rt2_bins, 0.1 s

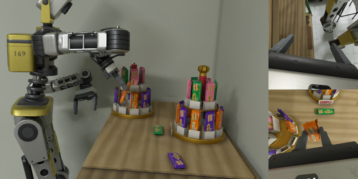R 387 -121 1032, 60 -22 -77, -11 -98 19, 35. L 212 112 859, -5 -62 -78, -82 47 -32, 110. Base. Camera 180 -1387 1292, 19 96 -20, 98 -19 4

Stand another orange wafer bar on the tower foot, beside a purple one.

0 125 148 132 133 112 137 178 128 128 128 128 128 128 0 128 128 128
